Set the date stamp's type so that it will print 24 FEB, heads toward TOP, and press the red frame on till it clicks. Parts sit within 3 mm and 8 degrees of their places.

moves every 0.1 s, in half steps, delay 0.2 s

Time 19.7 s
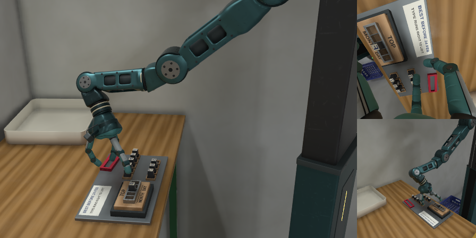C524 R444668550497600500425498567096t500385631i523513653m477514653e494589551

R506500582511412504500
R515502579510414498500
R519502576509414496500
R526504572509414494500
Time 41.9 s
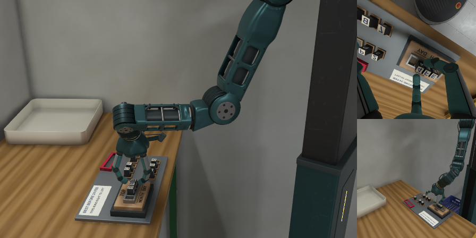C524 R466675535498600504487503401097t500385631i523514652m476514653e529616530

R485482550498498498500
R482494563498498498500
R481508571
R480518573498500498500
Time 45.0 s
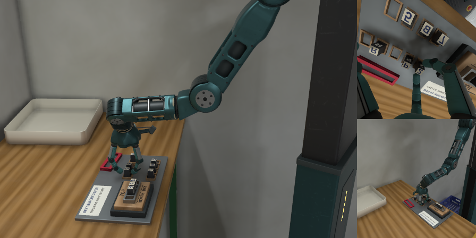C524 R458685565500600500488500401091t500385631i520512653m480512654e520612542

Ri493496499m508496499
Ri491495498m509495498
Ri490494497m511494496
hold
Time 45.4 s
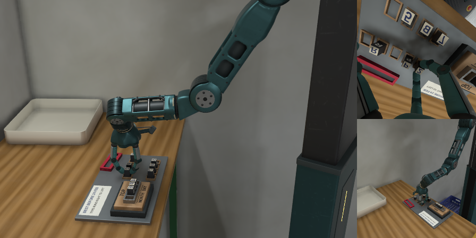C524 R458685565500600500488500401084t500385631i515509655m484509655e520612542

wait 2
R500498500
R500494500
R503482493
R505468485
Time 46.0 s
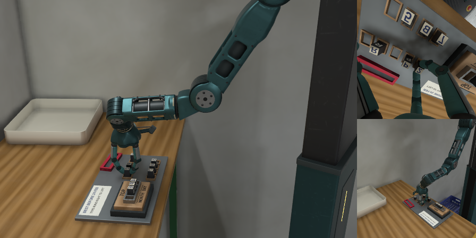C524 R458685565500600500488500401083t500385631i515509656m485509656e520612542

R512456469
R518450454
R523454441502500500500
R526464432
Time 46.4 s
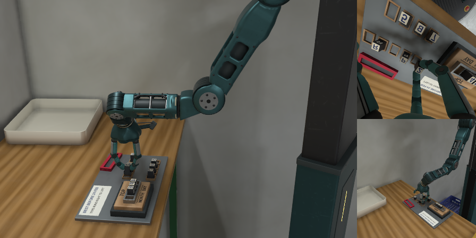C524 R459679561500600500488500401083t500385631i515509656m485508656e523613540

R524476432502500500500
R523490439
R517500452502500500500
R512508467
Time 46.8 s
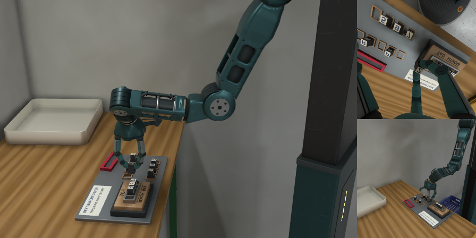C524 R464670548500600502488502401083t500385631i515509656m485508656e528616535

R505510483
R503510493
R500506498
hold
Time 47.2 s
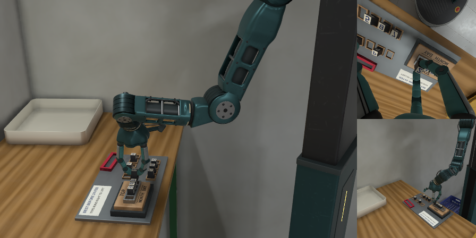C524 R467671540500600503488503401083t500385631i515509656m485508656e530616532

R500500500
hold
hold
R498500500500498498500
R498502500499498496500
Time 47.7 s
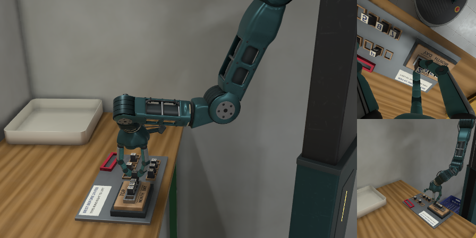C524 R467672540500600503488503401083t500385631i515509656m485508656e530616532

R498504498499498494500
R500504498499496494500
R500506498
R500508498
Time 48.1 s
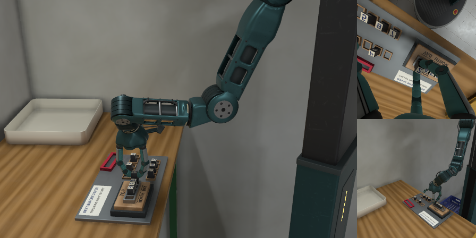C524 R467673539503600502490502400083t500385631i515509656m485508656e528616532

R500510500
R500510500
R500510500
R500510500
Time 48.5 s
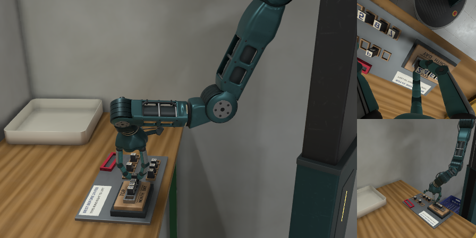C524 R467675539504600502491502400083t500385631i515509656m485508656e528615532

R500508500
R500506500
hold
hold
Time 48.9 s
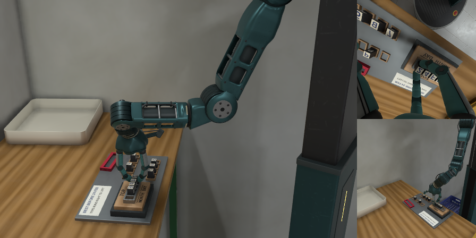C524 R467677539504600502491502400083t500385631i515509656m485508656e528615532

Ri506503501m492505501
Ri507504500m494504499
Rm494504499
Ri506504499m494504499
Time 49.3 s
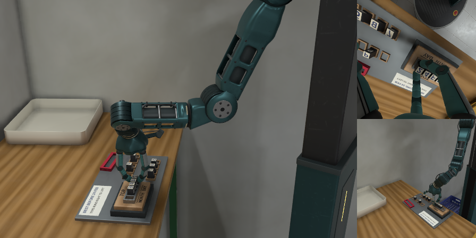C524 R467677539504600502491502400086t500385631i516510656m483510656e528615532

Ri504502499m496502499
Ri503502498m498501498
hold
Ri500500498
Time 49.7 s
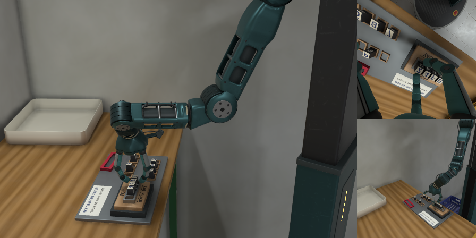C524 R467677539504600502491502400096t500385631i523513655m477513655e528615532

Ri500500498
hold
Rm499500499
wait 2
R500498500
R500496500
R500488502
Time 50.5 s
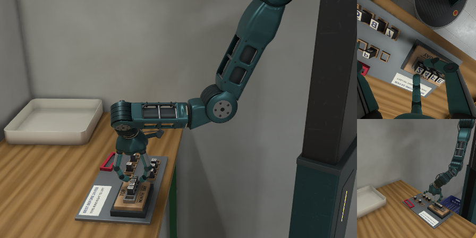C524 R467677539504600502491502400096t500385631i524514653m477513652e528615532

R501482506
R505480517
R512484528
R517490546498502500500
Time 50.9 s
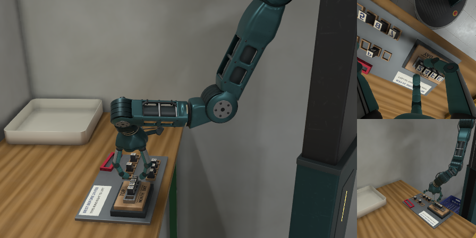C524 R467674540504600502491502400096t500385631i524514653m477514652e528616532

R522496561498502502500
R527506574
R530512580498500502500
R529518578498502502500
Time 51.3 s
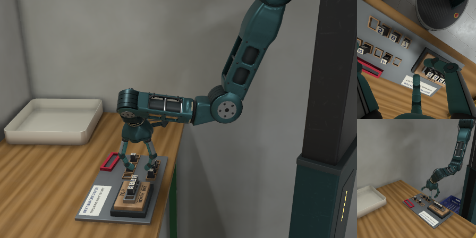C524 R471672551503600501490501400096t500385631i524514653m477514652e532617536

R526520570
R521520555500500502500
R514518540
R508512523
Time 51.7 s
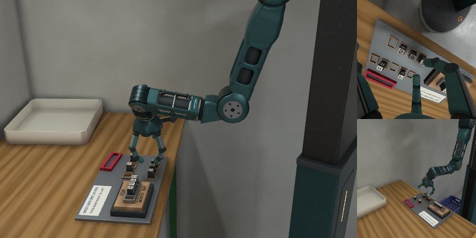C524 R477676567501600500489500401096t500385631i524514653m477514652e539619540

R504506509
hold
R500502500
hold
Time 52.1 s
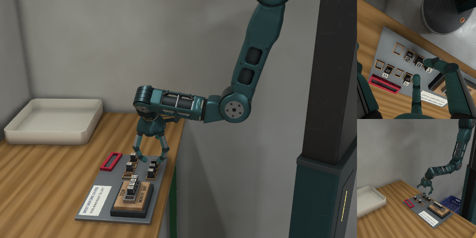C524 R478678571501600500490500401096t500385631i524514653m477514652e541620542

hold
hold
R500502500500502502500
R500508500
R500516502
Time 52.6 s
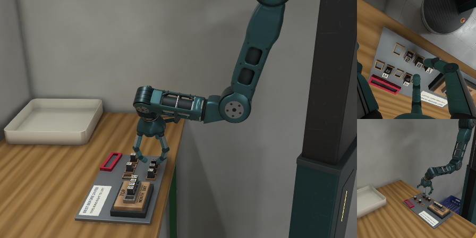C524 R478679571500600500489500401096t500385631i524514653m477514652e541620542

R498520502
R498520500
R500520500
R500518500
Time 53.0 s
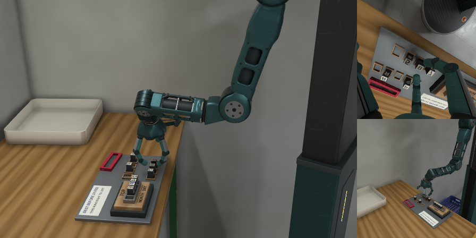C524 R478682571500600500489500401096t500385631i524514653m477514652e541620542

R500512500
hold
hold
hold
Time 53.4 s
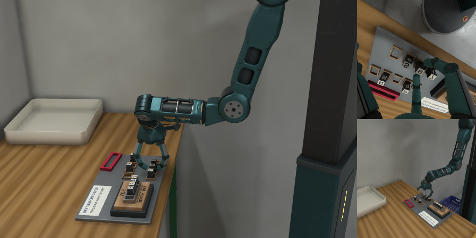C524 R478685571500600500489500401096t500385631i524514653m477514652e541620542

Ri494496501m506496501
hold
Ri494496501m506496501
Ri494496501m506496501
Ri494496501m506496501
Ri492496500m507496500
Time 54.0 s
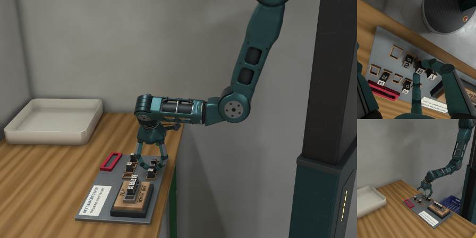C524 R478685571500600500489500401089t500385631i519511654m482511653e541620542

Ri491495498m508496499
Ri490494497m509495499
Ri490494496m509495497
Rm509495497
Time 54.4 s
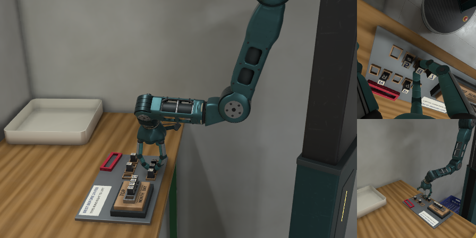C524 R478685571500600500489500401084t500385631i515509656m485509655e541620542

Rm509495496
hold
hold
R500500500
R500494500500502500500
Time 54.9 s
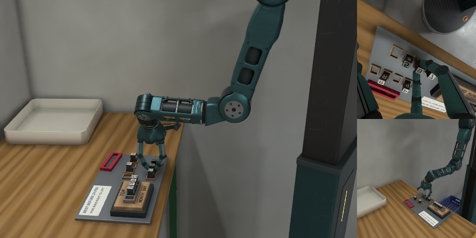C524 R478685571500600500489500401083t500385631i515509656m485508656e541620542

R496480499501506504500
R491462496503514507500
R481448487505526515500
R472440481503540524500
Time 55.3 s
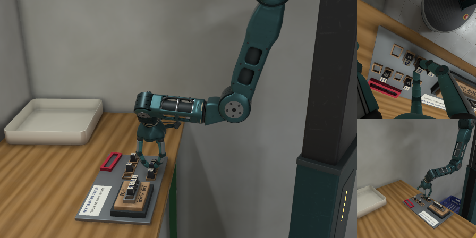C524 R477681571497600501484501401083t500385631i515509656m485508656e541620541

R461438475499556535500
R451444467494568542500
R447456459485574548500
R446470453475576550500
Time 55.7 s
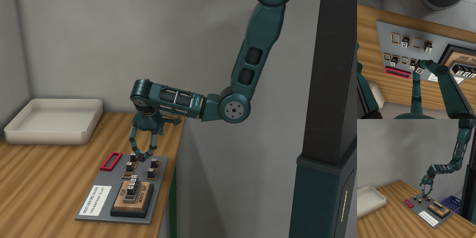C524 R470669567478597506454495412083t500385631i515509656m485508656e540620540

R449484449466576547500
R453490446457574541500
R461494444449572532500
R468496441443570523500
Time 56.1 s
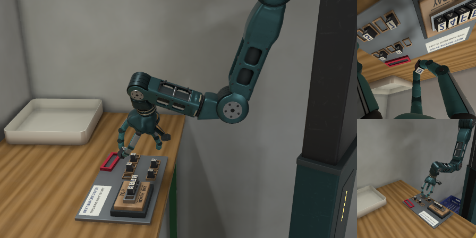C524 R458664556450586508422459453083t500385631i515509656m485508656e538619539

R478500439441568511500
R486500438439566500500
R496502438440566487500
R505504440443568478500
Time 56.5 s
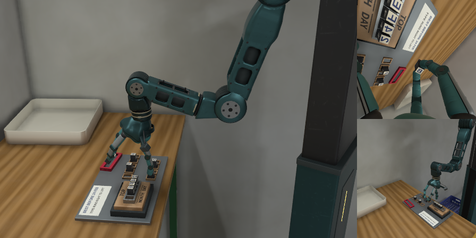C524 R452663543441581504421441516083t500385631i515509656m485508656e537619539

R511506443449572469500
R518508444454576462500
R524508444461578457500
R529508450471578455500
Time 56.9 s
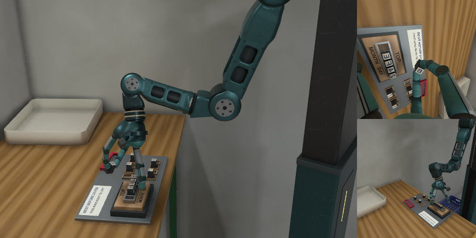C524 R454664530457590498437472573083t500385631i515509656m485508656e533617540

R530508455481574457500
R529508462488568461500
R525506471496556470500
R519506482500540478500
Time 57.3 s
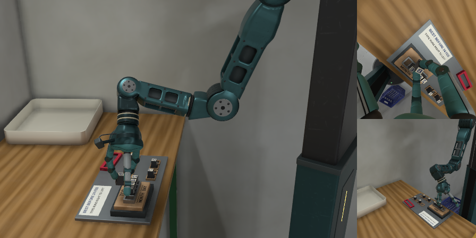C524 R460666519486599496483501599083t500385631i515509656m485508656e531617539

R510504490500524488500
R505502495499512494500
R504506497500506498500
R502510500
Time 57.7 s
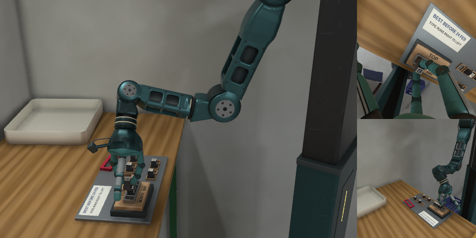C524 R464667515499600497510503599083t500385631i515509656m485508656e532617537

R500514500
R498516500
R500518500
R500516502
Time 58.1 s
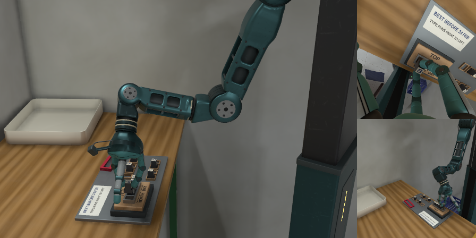C524 R464669515500600497511503599083t500385631i515509656m485508656e532617537

R500512502
hold
hold
hold
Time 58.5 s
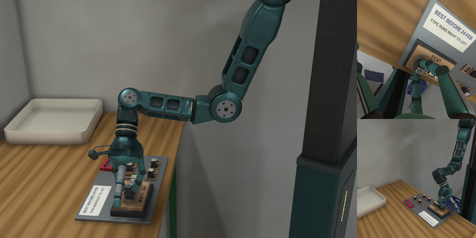C524 R464672515500600497511503599083t500385631i515509656m485508656e532617537

R500502500
R500502500502500498500
R500504500502498498500
R500504502502498498500
R500506502
R500508502
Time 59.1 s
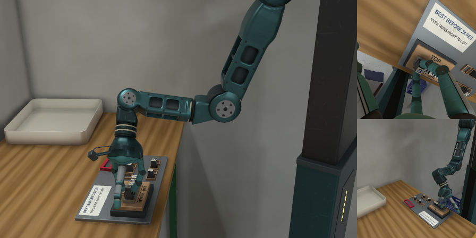C524 R464673515500600498511502599083t500385631i515509656m485508656e532617537

R500510500
R502512500
R502514500
R498500500
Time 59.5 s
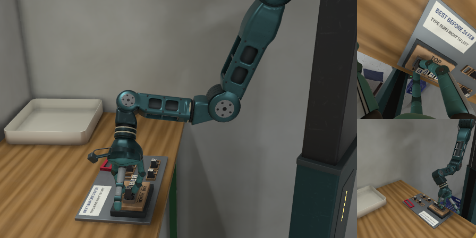C524 R464674516501600498511502599083t500385631i515508656m485509656e531617537

R498498500
hold
hold
hold
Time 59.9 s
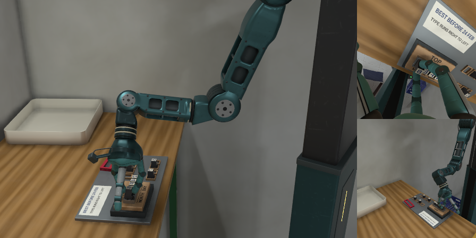C524 R464674516501600498511502599083t500385631i514508656m485509657e531617537

hold
R502500500
R502498500
R502494500
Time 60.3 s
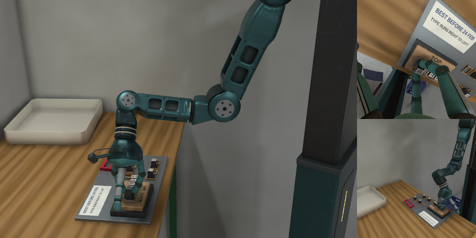C524 R464674516501600498511502599083t500385631i514508656m485509657e531617537

R500492500
R500492500
hold
R498498500499500496500
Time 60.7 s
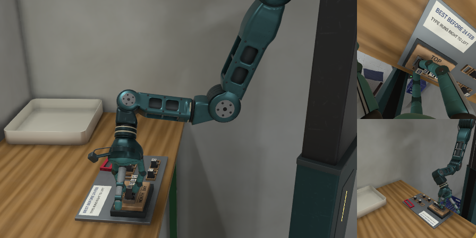C524 R464673516501600498510502599083t500385631i514508656m485509657e532617537

R498498500499502494500
R498498500498504490500
R500500500498504488500
R498500500498502490500
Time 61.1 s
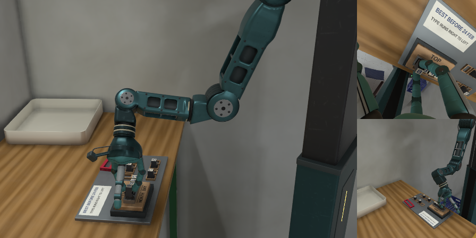C524 R464673516503600498511502599083t500385631i514508656m485509657e530617537

R500500500499502494500
hold
R500500500502500498500
hold
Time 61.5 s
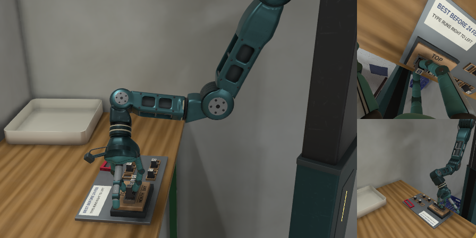C524 R464673516510599496513502599083t500385631i514508656m485509657e527615537

R500500500500500500500
hold
hold
hold
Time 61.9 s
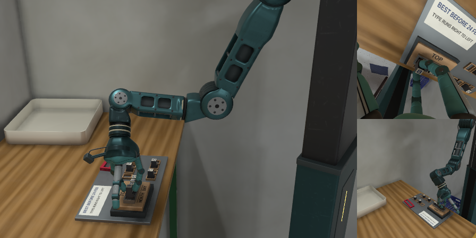C524 R464673516511599497513502599083t500385631i514508656m485509657e526615537

R498502500
R498504500498500502500
hold
R500504500500500502500
R500508500
R500512500
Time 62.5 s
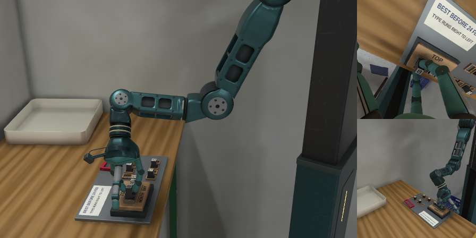C524 R464673516510599496514503599083t500385631i514508656m485509657e527615537

R500510500
R500510500
R500510500
R500508500
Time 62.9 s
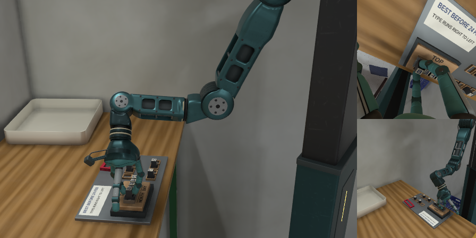C524 R464675516509599496513502599083t500385631i514508656m485509657e527615537

R500506500
hold
hold
Ri508504501m492505501
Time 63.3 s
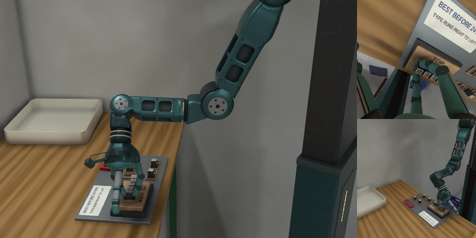C524 R464677516509599496513502599083t500385631i514508656m485509657e527615537

Ri506504500m494504500
Ri506504499m494504499
Ri506504499m494504499
Ri506504499m494504499
Ri506504499m494504499
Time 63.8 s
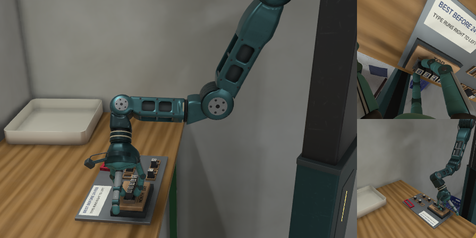C524 R464677516509599496513502599091t500385631i519511656m479512656e527615537

Ri506504498m494504498
Ri506504498m494504498
Ri506503499m495503498
hold
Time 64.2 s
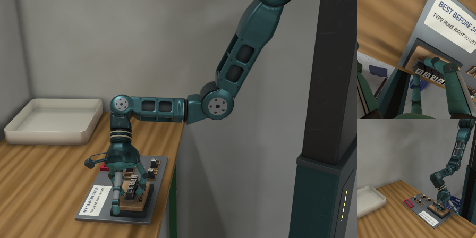C524 R464677516509599496513502599102t500385631i527515654m472516654e527615537

hold
hold
R498496502
R497492507
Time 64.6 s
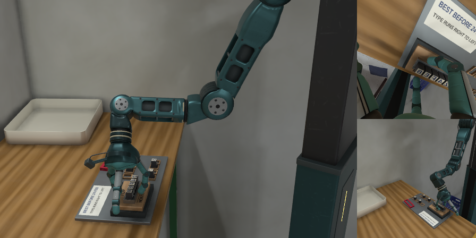C524 R464677516509599496513502599109t500385631i531518653m468518653e527615537

R494478520
R490464532500502502500
R481452550
R476446568500502502500
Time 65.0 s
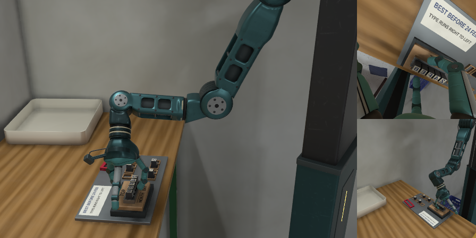C524 R463673519508600496514502599109t500385631i531518653m468519653e526615538

R469446583500504502500
R465452594503504504500
R464466599503504504500
R466478600503504504500
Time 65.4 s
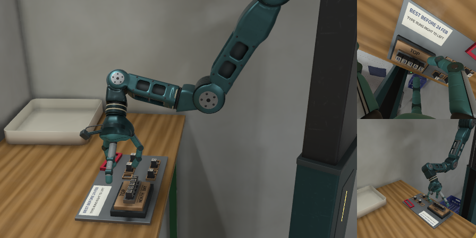C524 R457663534507600496516503599109t500385631i531518653m468519653e522613543

R466490600503504504500
R464498599503504504500
R464500599503504504500
R466500596503502504500
